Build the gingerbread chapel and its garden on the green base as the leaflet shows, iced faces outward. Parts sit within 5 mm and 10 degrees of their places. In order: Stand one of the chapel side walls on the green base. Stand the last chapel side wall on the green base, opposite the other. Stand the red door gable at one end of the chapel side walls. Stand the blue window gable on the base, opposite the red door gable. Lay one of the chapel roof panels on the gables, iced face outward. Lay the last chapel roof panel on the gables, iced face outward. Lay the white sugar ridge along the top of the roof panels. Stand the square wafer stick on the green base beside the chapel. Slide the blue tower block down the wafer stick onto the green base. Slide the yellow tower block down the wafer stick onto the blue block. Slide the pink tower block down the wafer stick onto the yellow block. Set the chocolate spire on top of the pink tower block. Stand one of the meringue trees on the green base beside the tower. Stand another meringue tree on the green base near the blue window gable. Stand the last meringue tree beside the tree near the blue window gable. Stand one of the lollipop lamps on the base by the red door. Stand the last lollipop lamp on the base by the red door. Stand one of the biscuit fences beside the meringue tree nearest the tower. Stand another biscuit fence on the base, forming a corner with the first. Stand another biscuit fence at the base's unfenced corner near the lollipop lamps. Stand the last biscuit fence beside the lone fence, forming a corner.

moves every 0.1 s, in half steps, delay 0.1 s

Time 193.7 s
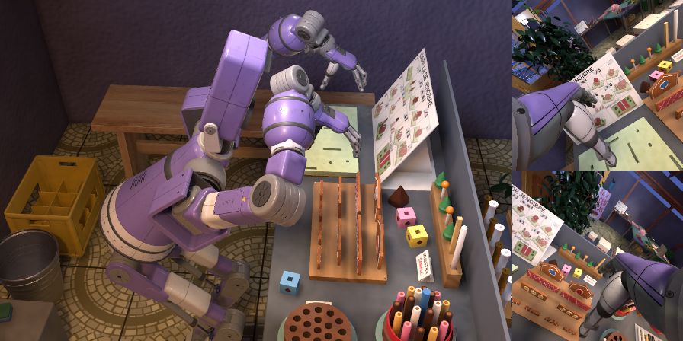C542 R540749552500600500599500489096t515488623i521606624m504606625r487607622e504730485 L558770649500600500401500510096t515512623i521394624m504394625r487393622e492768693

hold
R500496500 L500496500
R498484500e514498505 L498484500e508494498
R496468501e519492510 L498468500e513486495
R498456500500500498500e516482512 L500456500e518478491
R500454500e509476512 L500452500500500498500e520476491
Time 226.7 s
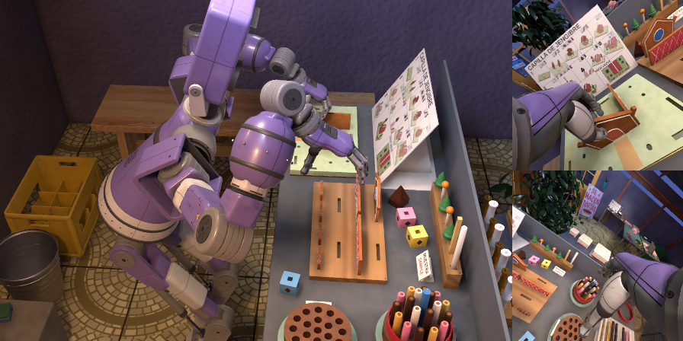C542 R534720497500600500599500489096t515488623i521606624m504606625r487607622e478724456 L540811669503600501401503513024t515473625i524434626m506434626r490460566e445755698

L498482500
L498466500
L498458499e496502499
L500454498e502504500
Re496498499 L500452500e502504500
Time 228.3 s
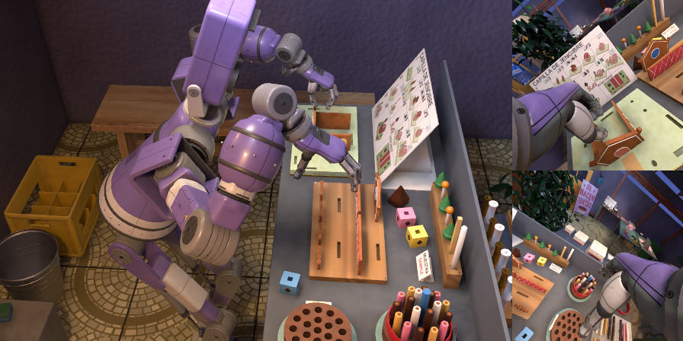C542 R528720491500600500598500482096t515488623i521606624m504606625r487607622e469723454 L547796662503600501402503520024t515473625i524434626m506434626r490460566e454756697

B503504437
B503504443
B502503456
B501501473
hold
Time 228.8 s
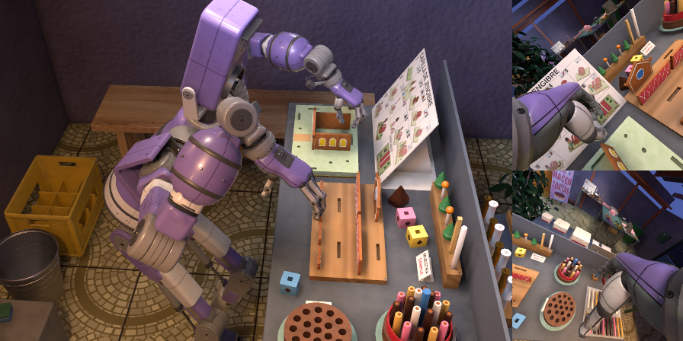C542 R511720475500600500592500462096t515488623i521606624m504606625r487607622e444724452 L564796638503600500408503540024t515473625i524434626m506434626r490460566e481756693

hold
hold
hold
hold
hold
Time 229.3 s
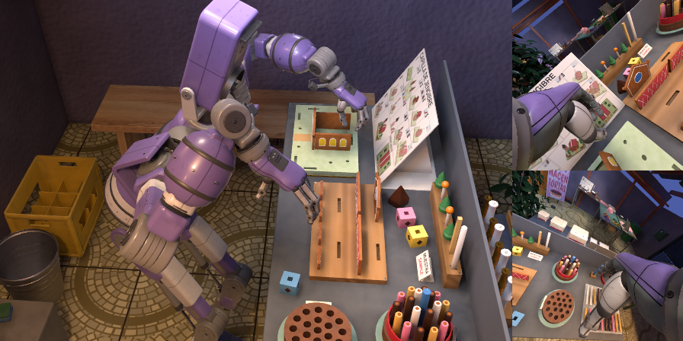C542 R509720474500600500592500460096t515488623i521606624m504606625r487607622e442723452 L565796636503600500409503542024t515473625i524434626m506434626r490460566e483756692

L506492482502510500500
L511484464502520500500
L514484457504536499500
L512488460505550497500
L509490465505556495500
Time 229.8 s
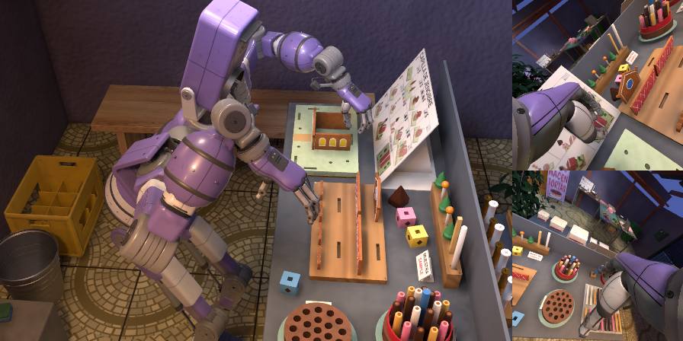C542 R509720474500600500592500460096t515488623i521606624m504606625r487607622e442723452 L568793629504600502420502560024t515473625i524434626m506434626r490460566e490754691

L509492469505558495500
L509494471505558495500
L509496471503558495500
L510498473503558495500
L510498473502558493500
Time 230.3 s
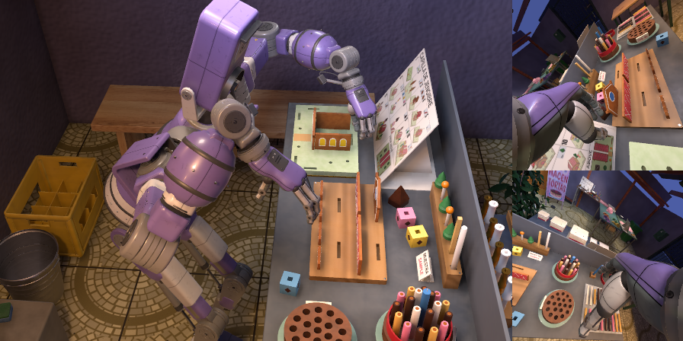C542 R509720474500600500592500460096t515488623i521606624m504606625r487607622e442723452 L570792620510599502462502592024t515473625i524434626m506434626r490460566e500750689

L509498471502560493500
L508500473502558493500
L510500473500556492500
L510502473498556492500
L510504473498558492500
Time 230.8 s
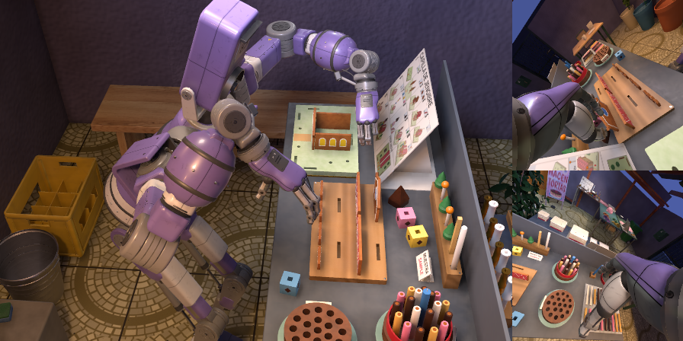C542 R509720474500600500592500460096t515488623i521606624m504606625r487607622e442723452 L573791612516599496516502599024t515473625i524434626m506434626r490460566e513747683

Re500500500 L509504471498560492500e553482464
L510506473499558494500
L511506472499558494500
L510510473497558495500
L510508475496558493500
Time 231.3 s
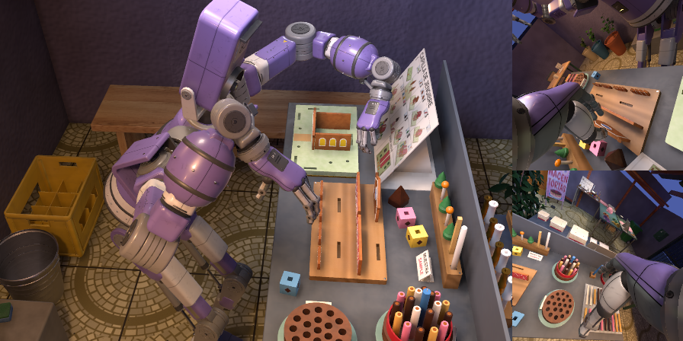C542 R509720474500600500592500460096t515488623i521606624m504606625r487607622e442723452 L576793604516597484566501575024t515473625i524434626m506434626r490460566e527744673

L510510475497558495500e548492446
L510512475495558495500e547494442
L510514475495556495500e545500441
L510516475495556497500e538504441
L511520472493558498500e540504432
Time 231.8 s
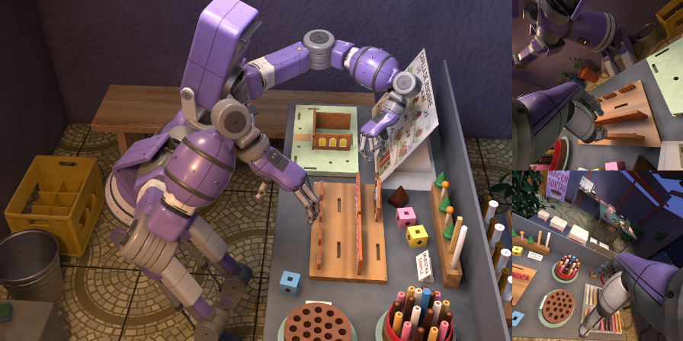C542 R509720474500600500592500460096t515488623i521606624m504606625r487607622e442724452 L578796597508595471595501530024t515473625i524434626m506434626r490460566e540743658

L511526470493556498500
L510532468496542499500
L507534471498530499500
L504524483500516498500
hold
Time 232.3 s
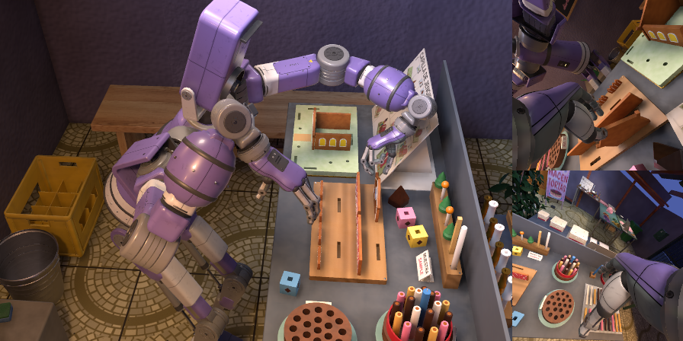C542 R509720474500600500592500460096t515488623i521606624m504606625r487607622e442723452 L580803589496594466599501490024t515473625i524434626m506434626r490460566e548746641

L500500500
hold
L500502500
L501518496
L501532489t500496500i500504500m500504500
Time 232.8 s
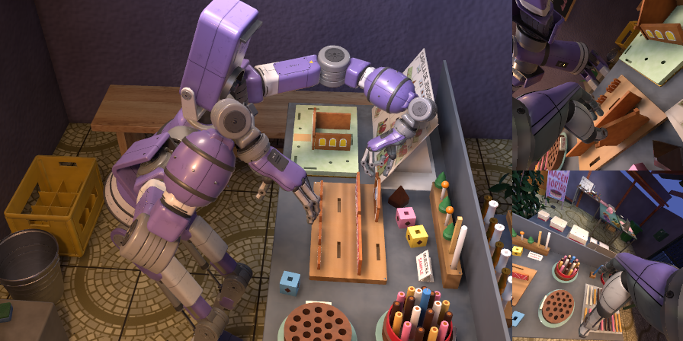C542 R509720474500600500592500460096t515488623i521606624m504606625r487607622e442723452 L580804589497594466599500489024t515473625i524434626m506434626r490460566e549746640

L501538487t500494500i500507500m500506500
L499536488t499494500m500506500
L500522492t499494499i500507499m500506499
L499510496t500494499i500507499m500506499
Lt500495500i500506500m500506500
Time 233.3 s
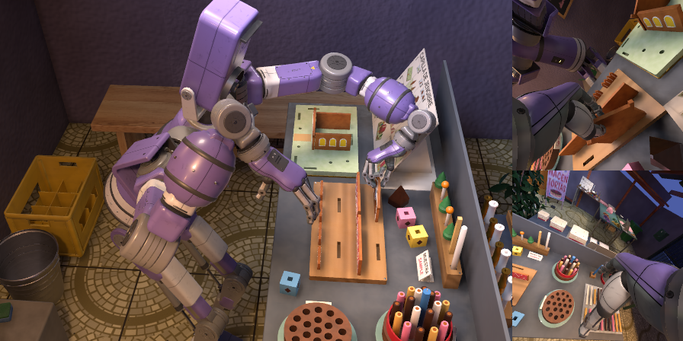C542 R509720474500600500592500460096t515488623i521606624m504606625r487607622e442724452 L580812586496594466599500489009t515466624i524442625m506442625r490460566e550750637

Lt500498500i500503500m500505500
Lt500498499i499501499m500500499
Lt501493497i499502498m500501498r500500499
Lt501488496i499504498m500503498r500500497
Li499505498m500505498
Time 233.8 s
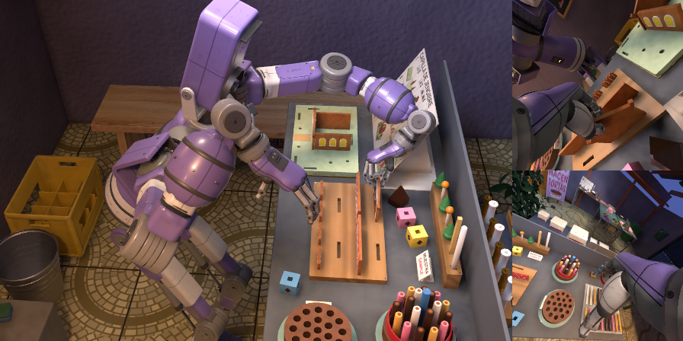C542 R509720474500600500592500460096t515488623i521606624m504606625r487607622e442724452 L580813586496594466599500489004t515463624i524444625m506444625r490460565e550751637

L500498500r500500497
L500484500i498506498r500500497
L500468502500498500500e501482504
L500454508500494500500r500500497e497472513
L498448517498490500500
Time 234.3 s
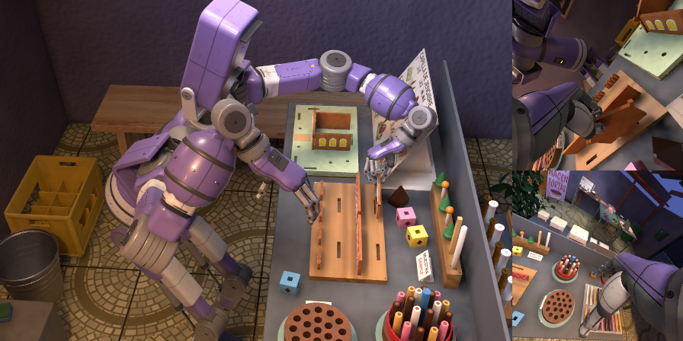C542 R509720474500600500592500460096t515488623i521606624m504606625r487607622e442723452 L580808586497594466600500491003t515463624i523445625m507444625r490460561e550749638

L495442530498474500500r500499497
L494446541498460500500
L494454543498452500500
L493468539498450500500r500499499
L494476534498450500500
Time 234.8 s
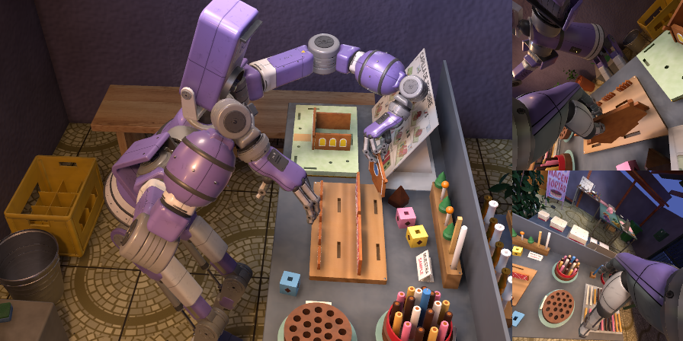C542 R509720474500600500592500460096t515488623i521606624m504606625r487607622e442723452 L579795595508594466598500522003t515463624i523445625m507444625r490459557e543743653

L494478534498448500500e453494566
L494480534498450500500r500499499e451494560
L495484536498450500500
L495488538498450500500
L495490538498450499500
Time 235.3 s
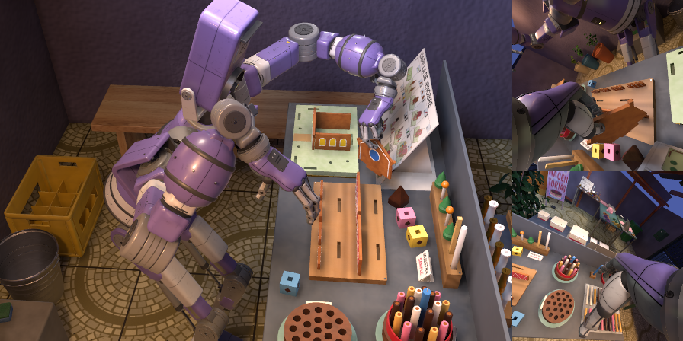C542 R509720474500600500592500460096t515488623i521606624m504606625r487607622e442724452 L578789605523593472576500565003t515463624i523445625m507444625r490457556e530743670

L495494538500448498500
L493496539500450500500i500505499m499506498
L495498538498450500500
L495500536498450499500
L495502538500448498500
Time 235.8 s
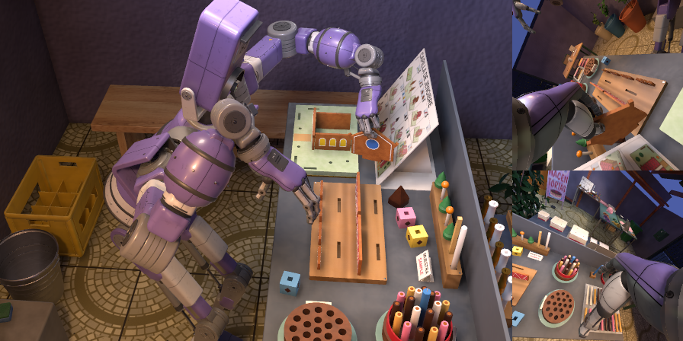C542 R509720474500600500592500460096t515488623i521606624m504606625r487607622e442724452 L578788616534593486537500593003t515463624i524445626m506445626r490457556e514747682

L495502538500450498500
L497506536500450498500
L497506536500450498500
L497508536500450500500e454514514
L497510536500450500500e461514508
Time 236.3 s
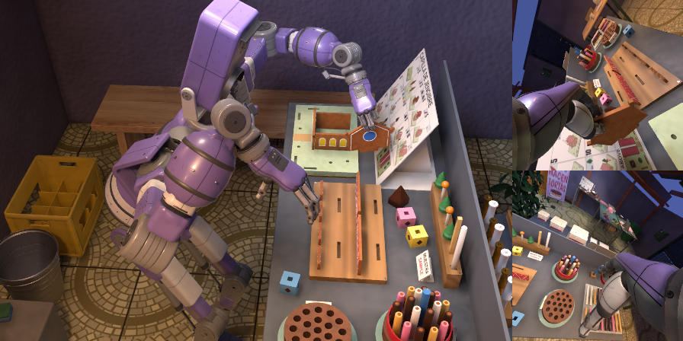C542 R509720474500600500592500460096t515488623i521606624m504606625r487607622e442724452 L577790627539592503490500600003t515463624i524445626m506445626r490457556e499750689

L497510536501448498500e461508510
L498510533501450498500e469506506
L498514533500450500500
L499512535500448500500
L499514535502448500500
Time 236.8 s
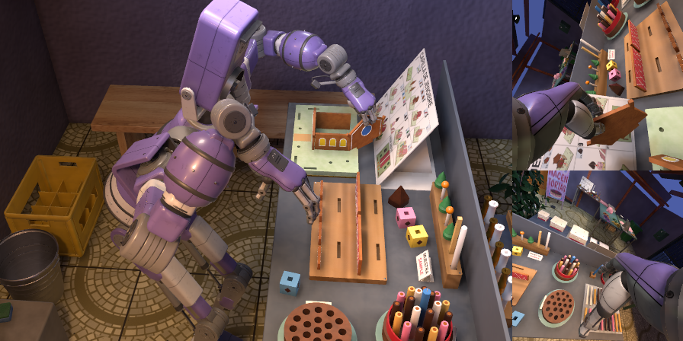C542 R509720474500600500592500460096t515488623i521606624m504606625r487607622e442724452 L576793637533592522445500584003t515463624i524445626m506445626r490457556e490753691

L498514533501450498500
L498516533501450498500
L499516535502450500500e505504497
L501516537502448500500e512508497
L500518539502448500500
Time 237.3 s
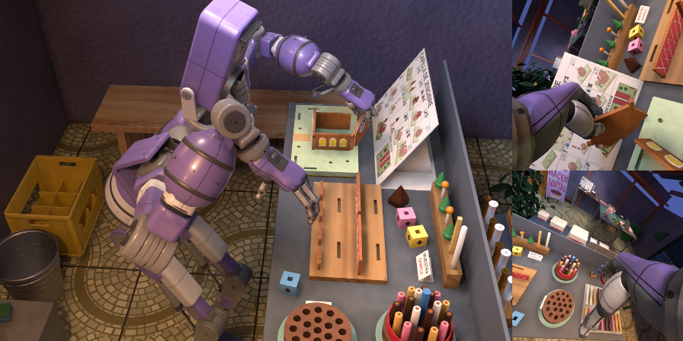C542 R509720474500600500592500460096t515488623i521606624m504606625r487607622e442724452 L575797647520591536413500549003t515463624i524445626m506445626r490457556e488753692

L500524548502450500500
L500528556502454500500
L499532552500468500500
L496532542500482500500
L496520524
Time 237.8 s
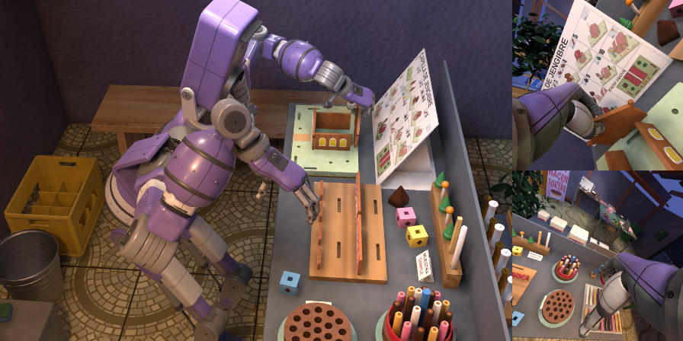C542 R509720474500600500592500460096t515488623i521606624m504606625r487607622e442723452 L575804661505591541401500512003t515463624i524445626m506445626r490457556e490753691

L500506506500498500500
L500500500
hold
L500498500502500500500
L496500499501500498500
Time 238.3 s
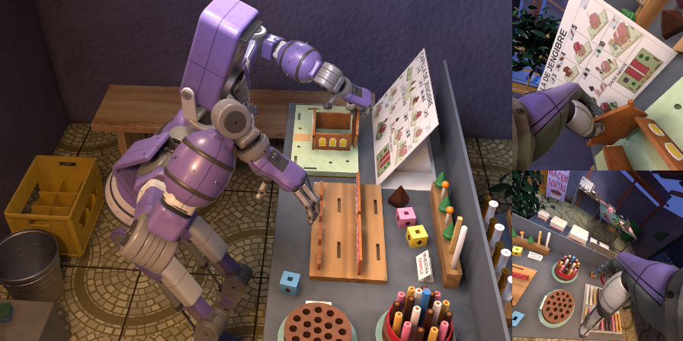C542 R509720474500600500592500460096t515488623i521606624m504606625r487607622e442724452 L574806663504591542401500510003t515463624i524445626m506445626r490457556e489753691

L489502499500502494500
L488502501498502492500
L488502501499502494500
L492504500499502496500
L494506500499502496500
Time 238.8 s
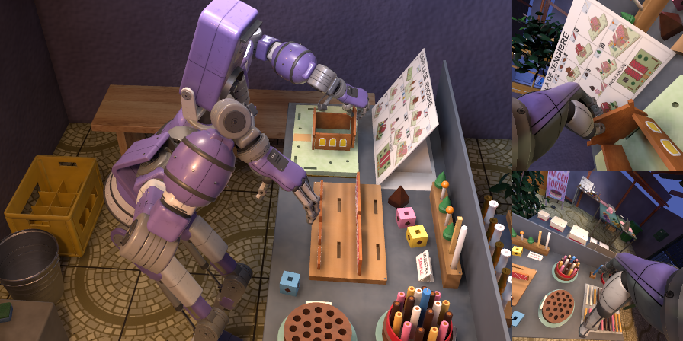C542 R509720474500600500592500460096t515488623i521606624m504606625r487607622e442724452 L572807663509590541401505512003t515463624i524445626m506445626r490457556e485753692

L498508499
L498508499
L500506502496500501500
L502506508492500500500
L501506510492498500500
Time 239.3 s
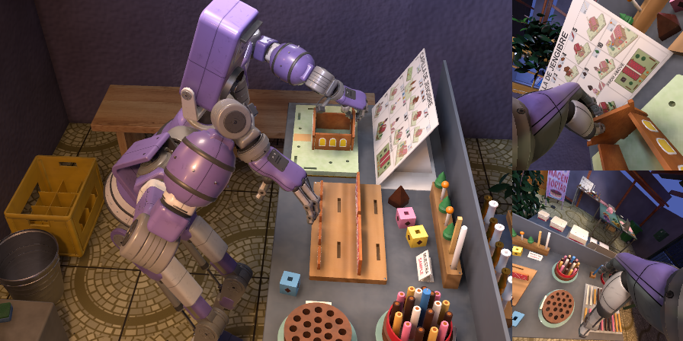C542 R509720474500600500592500460096t515488623i521606624m504606625r487607622e442724452 L572809663511591539401507512003t515463624i524445626m506445626r490457556e483753692

L500506508492500500500e487510499
L500508506494500500500
L500508506494500501500
L501506504
hold
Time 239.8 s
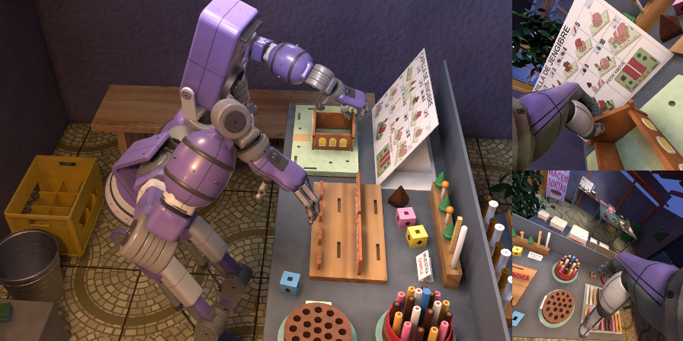C542 R509720474500600500592500460096t515488623i521606624m504606625r487607622e442723452 L572811665510594533401507511003t515463624i524445626m506445626r490457556e480755692

Lt502491497i498505498m499506496
hold
Lt501493498i499504498m500504497
Lt500497500i500501500m500501500
L500498500t500501500i501499500m501499501
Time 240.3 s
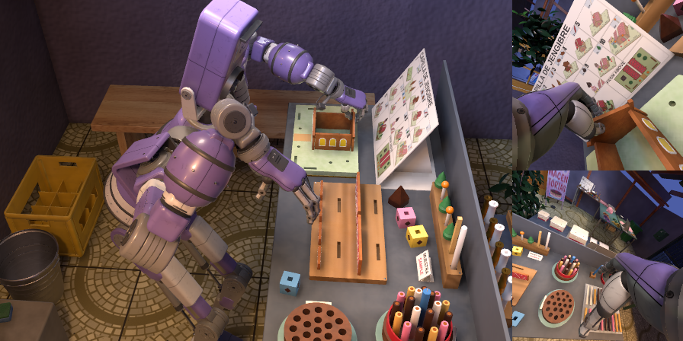C542 R509720474500600500592500460096t515488623i521606624m504606625r487607622e442723452 L572811665510594533401506511004t515464624i524445625m506445625r490457556e480755692

Li500498500m500498501
L500498500t500502499i500498500m500498500
Lt500502500i500497500m500497500
Lt500505500i500493500m500493500r500501502
Lt500507500i500491500m500491500r500501505
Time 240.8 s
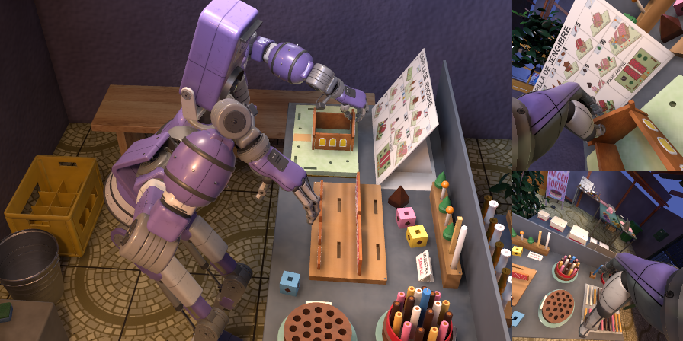C542 R509720474500600500592500460096t515488623i521606624m504606625r487607622e442723452 L572810665510594533401507511010t515467624i524442626m506441626r490457556e480755692

Lt500505500r500502506
Lr500502506
Lr500501505
Le500482502
Lr500500502e504466501
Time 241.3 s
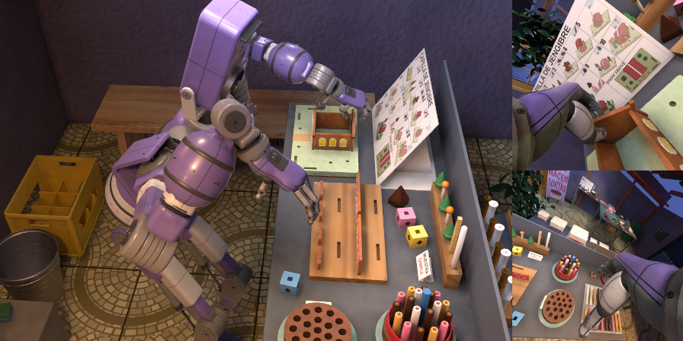C542 R509720474500600500592500460096t515488623i521606624m504606625r487607622e442723452 L572810665510594533401507511024t515472624i524434626m506433626r490460564e480755692

Le510456499
Lr500500501e516442500
Le514454498
L500498500e510462498
Le508462498
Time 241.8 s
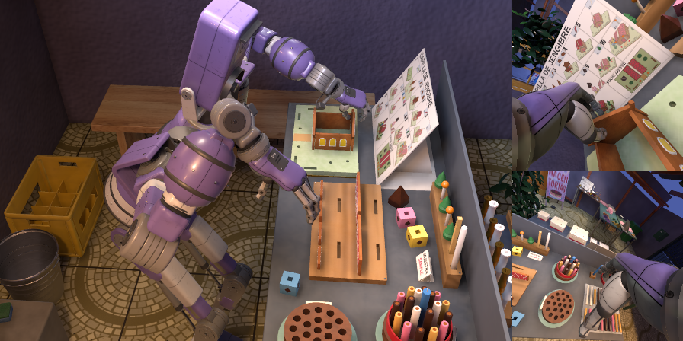C542 R509720474500600500592500460096t515488623i521606624m504606625r487607622e442723452 L572810665510594533401506511024t515472624i524433626m506433626r490460566e483745692

Le513464495
Le513466495
Le514466492
L500500500e513466493
Le516466490
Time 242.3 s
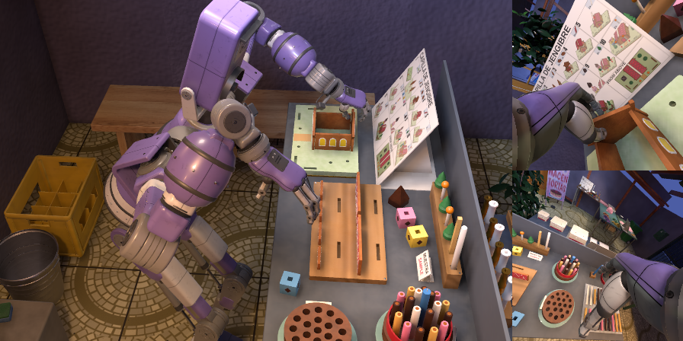C542 R509720474500600500592500460096t515488623i521606624m504606625r487607622e442724452 L572811665510594533401506511024t515472624i524433626m506433626r490460566e486735691

Le514466490
Le514466490
hold
hold
hold
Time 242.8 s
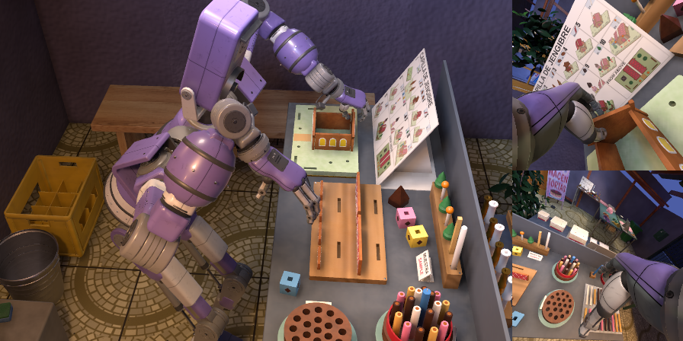C542 R509720474500600500592500460096t515488623i521606624m504606625r487607622e442723452 L572810665510594533401507511024t515472624i524433626m506433626r490460566e490727689

L499484494
L497468488
L494460485
L494458485
L495456487
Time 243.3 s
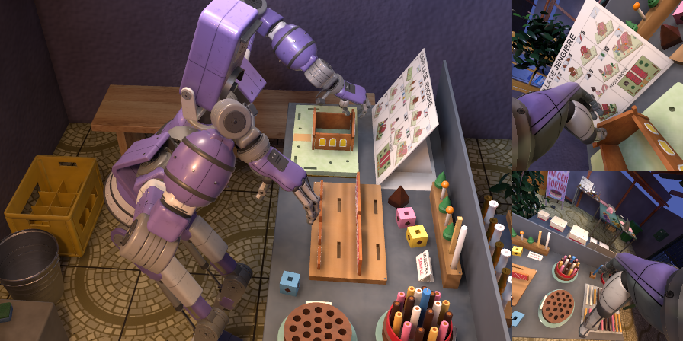C542 R509720474500600500592500460096t515488623i521606624m504606625r487607622e442723452 L571804662510594533401507511024t515472624i524433626m506433626r490460566e488725688

L497460486
L498476490
hold
hold
hold
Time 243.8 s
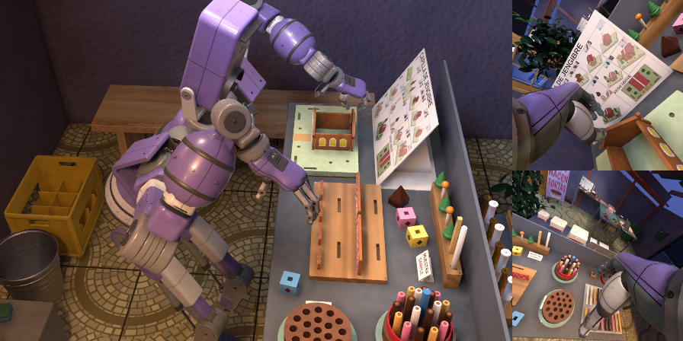C542 R509720474500600500592500460096t515488623i521606624m504606625r487607622e442723452 L570797660510594533401507511024t515472624i524433626m506433626r490460566e486722688

B500499499
B499494497
B499488493
B499482489
B498477485
B497472482
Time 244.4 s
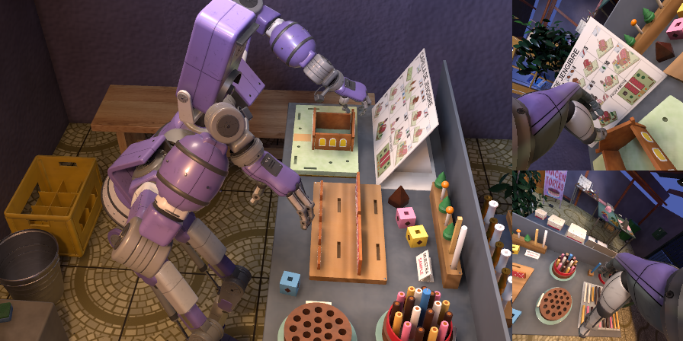C542 R505720469500600500591500458096t515488623i521606624m504606625r487607622e438723448 L570797653511594533401507513024t515472624i524433626m506433626r490460566e486722683

B497469480
B496466479
B496465478
B496465478
B497465478
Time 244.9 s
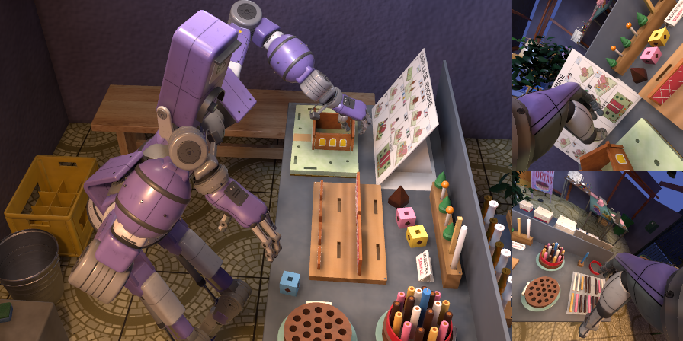C542 R488720449500600500588500452096t515488623i521606624m504606625r487607622e419723434 L566797629513594532402507521024t515472624i524433626m506433626r490460566e485722664

B497467479
B497470480
B497474483
B498479486
B499485490
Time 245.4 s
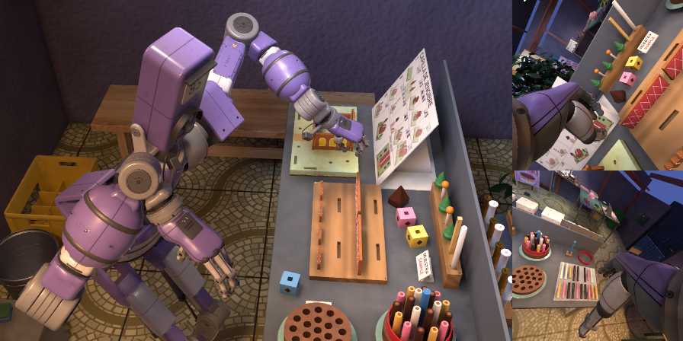C542 R469720431500600500584500445096t515488623i521606624m504606625r487607622e400723421 L561797604516594531404507528024t515472624i524433626m506433626r490460566e483722646

B499490494
hold
hold
hold
hold
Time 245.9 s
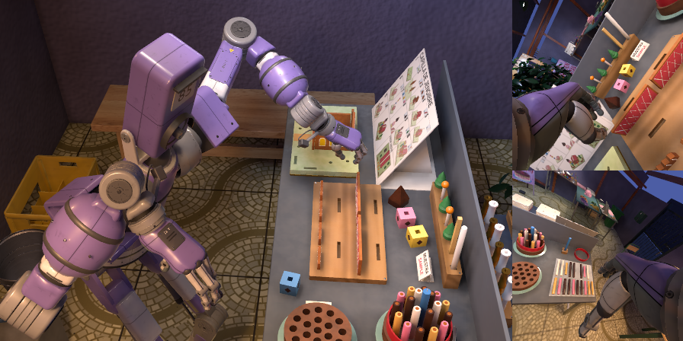C542 R464720427500600500582500443096t515488623i521606624m504606625r487607622e394723418 L559797597516594531405507530024t515472624i524433626m506433626r490460566e482722641

hold
hold
hold
hold
L506512492496498501500
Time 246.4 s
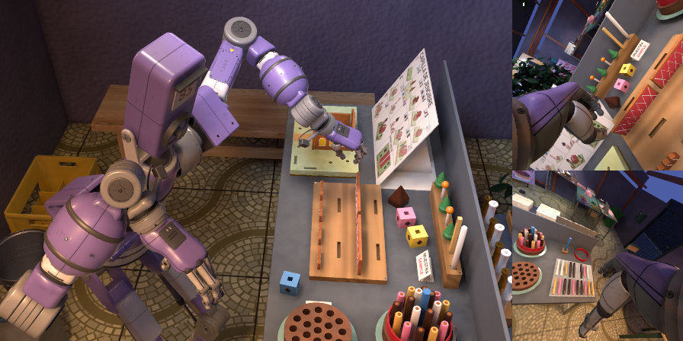C542 R464720427500600500582500443096t515488623i521606624m504606625r487607622e394723418 L559797598516594531405507530024t515472624i524433626m506433626r490460566e482722641

L514526482491496504500
L522538474482490509500
L529546470472484513500
L529552470467480515500
L525552471466480513500
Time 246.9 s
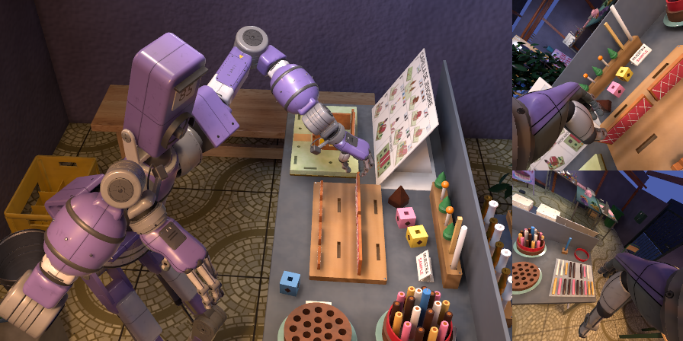C542 R464720427500600500582500443096t515488623i521606624m504606625r487607622e394723418 L564806591506598516402503520024t515472624i524433626m506433626r490460566e489728640

L517548479475486508500
L510540489486492503500
L505524495494496501500
hold
hold
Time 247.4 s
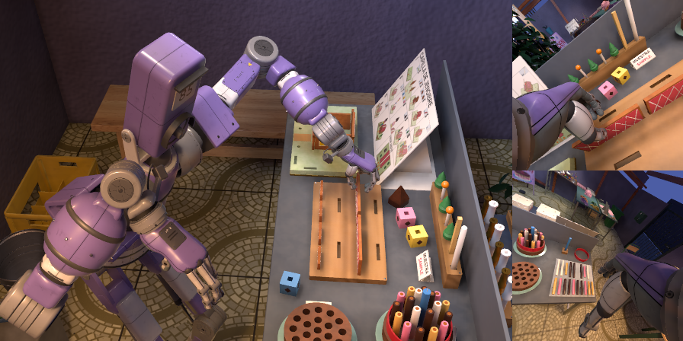C542 R464720427500600500582500443096t515488623i521606624m504606625r487607622e394723418 L568816586499600500401499510024t515472624i524433626m506433626r490460566e496736638

hold
L499516504500500498500
L499532504t500498500i500504499m500504499
L500536502t500496500i500506499m500506499
L500532500t500496500i500505500
L500522500t500496500i500504500m500505500
